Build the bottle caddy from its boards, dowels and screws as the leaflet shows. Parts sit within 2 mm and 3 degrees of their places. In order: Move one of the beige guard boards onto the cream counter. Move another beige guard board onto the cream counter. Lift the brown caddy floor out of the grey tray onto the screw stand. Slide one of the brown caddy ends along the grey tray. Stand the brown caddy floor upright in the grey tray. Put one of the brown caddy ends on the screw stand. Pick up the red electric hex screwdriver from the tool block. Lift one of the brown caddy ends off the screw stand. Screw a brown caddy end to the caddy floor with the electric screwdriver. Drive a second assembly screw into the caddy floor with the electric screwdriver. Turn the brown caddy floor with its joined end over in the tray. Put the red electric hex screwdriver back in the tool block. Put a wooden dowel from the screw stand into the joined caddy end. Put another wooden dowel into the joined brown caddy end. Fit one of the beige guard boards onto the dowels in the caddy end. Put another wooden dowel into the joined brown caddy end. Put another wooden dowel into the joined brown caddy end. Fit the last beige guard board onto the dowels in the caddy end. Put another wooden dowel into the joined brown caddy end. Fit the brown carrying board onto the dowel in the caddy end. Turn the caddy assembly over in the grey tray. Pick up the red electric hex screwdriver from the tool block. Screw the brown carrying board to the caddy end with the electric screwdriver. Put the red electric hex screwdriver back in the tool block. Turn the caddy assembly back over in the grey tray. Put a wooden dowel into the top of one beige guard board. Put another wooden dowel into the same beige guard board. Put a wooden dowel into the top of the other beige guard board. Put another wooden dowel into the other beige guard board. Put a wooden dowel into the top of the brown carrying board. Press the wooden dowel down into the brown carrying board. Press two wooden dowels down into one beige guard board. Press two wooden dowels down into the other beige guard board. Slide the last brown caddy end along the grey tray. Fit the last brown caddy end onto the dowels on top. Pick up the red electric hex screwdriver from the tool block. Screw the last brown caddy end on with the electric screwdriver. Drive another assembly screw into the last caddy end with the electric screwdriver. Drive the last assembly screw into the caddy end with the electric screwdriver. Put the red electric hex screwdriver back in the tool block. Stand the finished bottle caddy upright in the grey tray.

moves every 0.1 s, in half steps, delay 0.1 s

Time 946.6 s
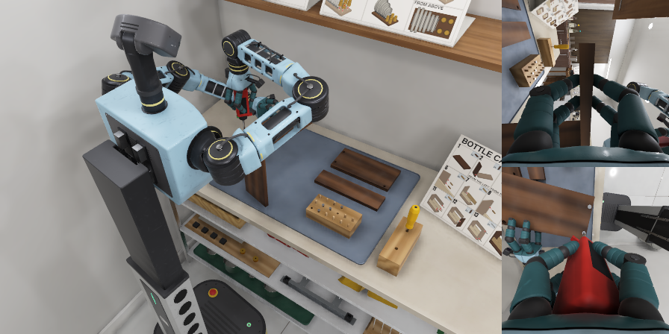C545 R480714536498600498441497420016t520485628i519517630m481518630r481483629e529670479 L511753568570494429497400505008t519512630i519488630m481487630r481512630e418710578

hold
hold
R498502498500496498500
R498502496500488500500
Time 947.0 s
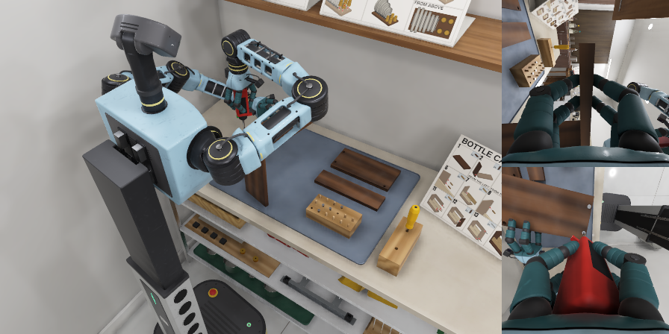C545 R480714536498600498440497420016t520485628i519517630m481518630r481483629e528670479 L511753568570494429497400505008t519512630i519488630m481487630r481512630e417710579

R496502496500482500500
R496502496500480500500
R496502496500480498500
R496502496500480498500
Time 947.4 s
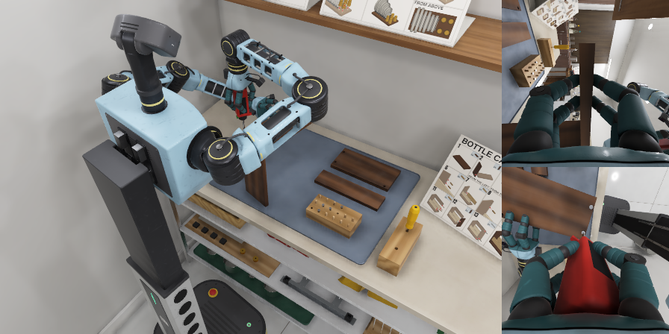C545 R479714536498600498449497414015t520485628i519517630m481518630r481483629e528670479 L511753568570494429497400505008t519512630i519488630m481487630r481512630e417710579

R496502496500480500500
R496502496500480500500
R496502496500480500500
R496502496500480500500e500500500
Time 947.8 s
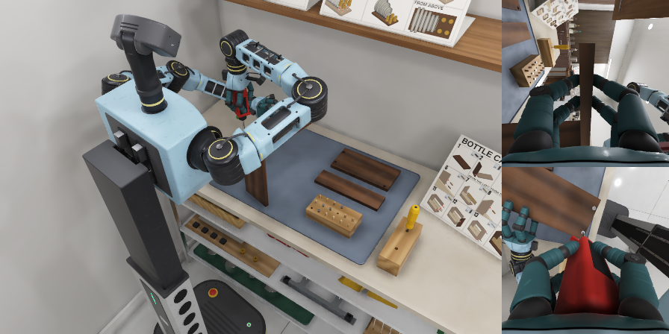C545 R479714536499600498461498408015t520485628i519517630m481518630r481483629e528671480 L511753568570494429497400505008t519512630i519488630m481487630r481512630e417710579

R496502496500480500500
R496502496500480500500
hold
R498502496498494502500
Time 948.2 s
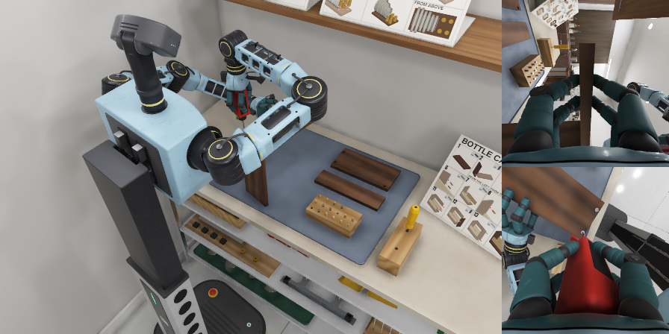C545 R479714536500600498473498404015t520485628i519517630m481518630r481483629e528670480 L511753568570494429497400505008t519512630i519488630m481487630r481512630e417710579

hold
hold
hold
R498504496
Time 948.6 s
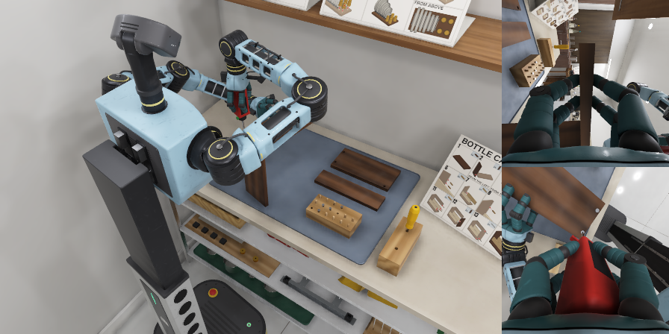C545 R479714536500600498475498403015t520485628i519517630m481518630r481483629e528671480 L511753568570494429497400505008t519512630i519488630m481487630r481512630e417710579

R496508496
R498512498
R498514498
hold
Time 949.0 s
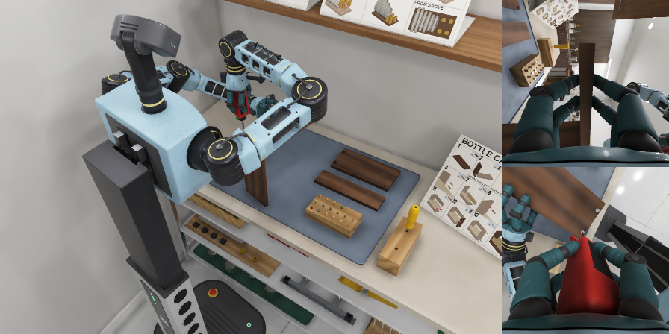C545 R479714536500600498476498403015t520485628i519517630m481518630r481483629e528671480 L511753568570494429496400505008t519512630i519488630m481487630r481512630e418710578

hold
Rt498528484i500456465m500455465r500543467
R500516500
R498516498498506500500
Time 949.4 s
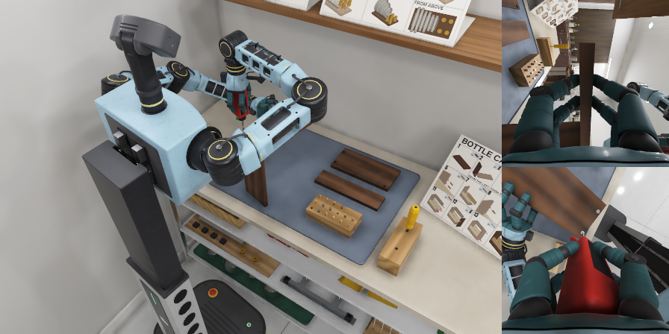C545 R479714536499600498477498403015t520485628i519517629m481518630r481483629e528671480 L511753567570494429496400505008t519512630i519488630m481487630r481512630e418710578

R498514498 L496498502
hold
Lm500544464
hold
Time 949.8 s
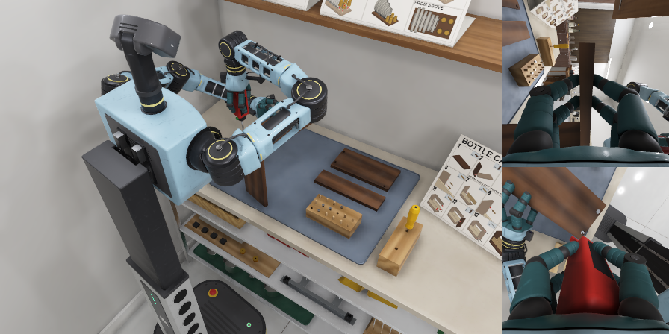C545 R478714535499600498477498403015t520485628i519517629m481519630r481483629e528671480 L511753567570494429496400505008t519512630i519488630m481487630r481512630e418710578

R500516498
hold
hold
hold
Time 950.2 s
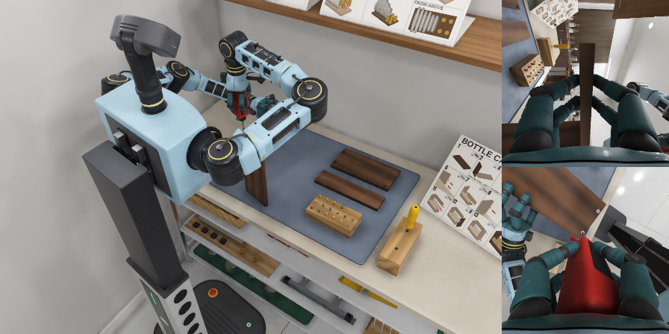C545 R479714535499600498477498403015t520485628i519517629m481518630r481483629e528671480 L511753568570494429496400505008t519512630i519488630m481487630r481512630e418710578

hold
hold
hold
hold
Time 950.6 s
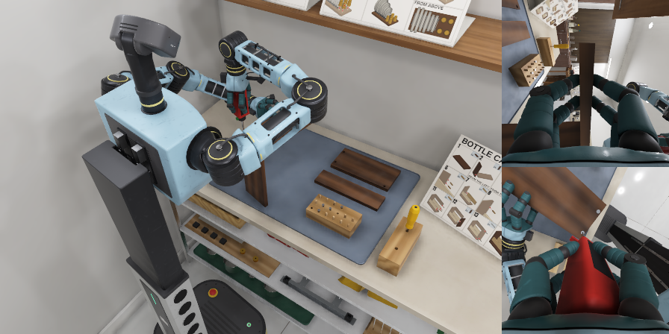C545 R479715535499600498478498403015t520485628i519517629m481519630r481483629e528671480 L511753567570494429496400505008t519512630i519488630m481487630r481512630e418710578

hold
hold
R498514500
R498516500
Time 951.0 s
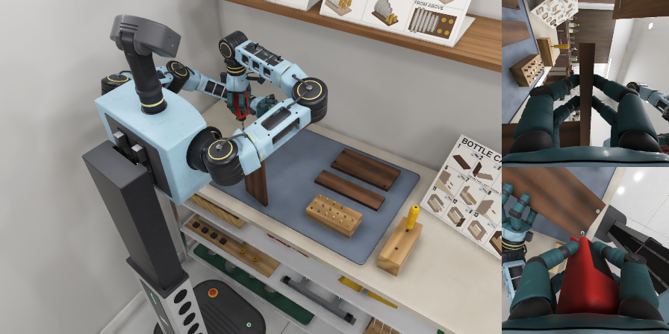C545 R479715535499600498477498403015t520485628i519517629m481518630r481483629e528671480 L511753568570494429496400505008t519512630i519488630m481487630r481512630e418710578

R500516498
hold
hold
R500514500
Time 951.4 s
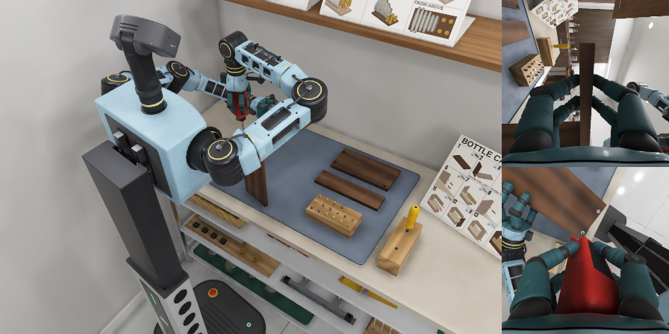C545 R479715535499600498478498403016t520485628i519517629m481519630r481483629e528671480 L511753567570494429496400505008t519512630i519488630m481487630r481512630e418710578

hold
hold
hold
hold
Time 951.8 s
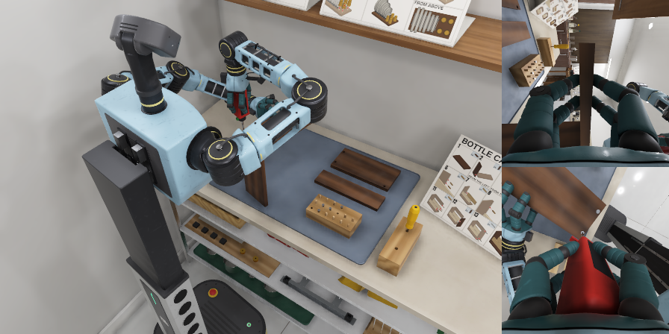C545 R479715536499600498477498403016t520485628i519517629m481519630r481483629e528671480 L511753568570494429496400505008t519512630i519488630m481487630r481512630e418710578

hold
hold
hold
hold
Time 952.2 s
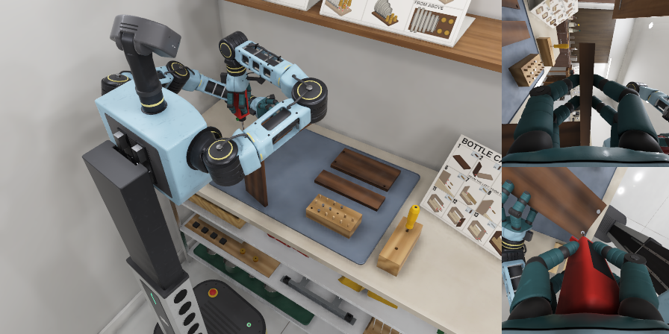C545 R479715536499600498478498403016t520485628i519517629m481519630r481483629e528671480 L511753567570494429496400505008t519512630i519488630m481487630r481512630e418710578

hold
hold
hold
hold
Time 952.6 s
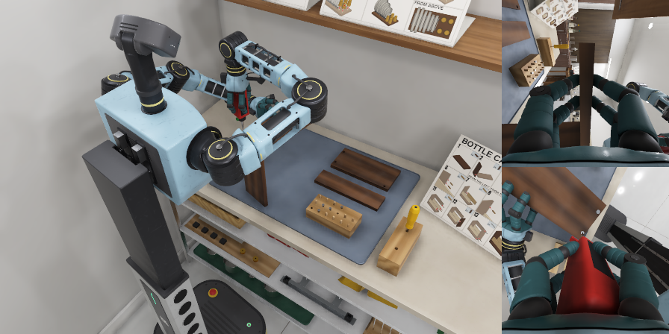C545 R478715536499600498477498403016t520485628i519517629m481519630r481483629e528671480 L511753568570494429496400505008t519512630i519488630m481487630r481512630e418710578

hold
hold
hold
hold
